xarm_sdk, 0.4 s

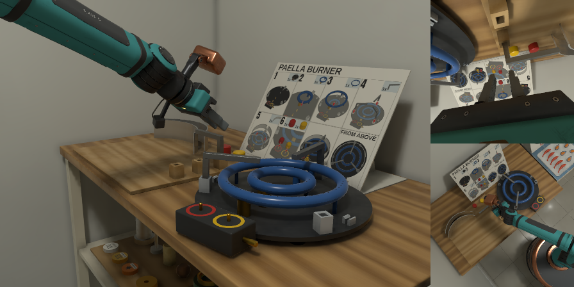R 731 358 130, 76 16 -63, -22 97 -2, 28. Camera 349 -535 327, 37 89 -25, 92 -39 0
arm.set_servo_cartesian([730.7, 358.3, 130.2, -178.2, 50.6, -165.6])
arm.set_gripper_position(215)

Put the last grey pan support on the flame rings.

arm.set_servo_cartesian([713.7, 374.8, 90.8, -178.4, 50.1, -166.6])
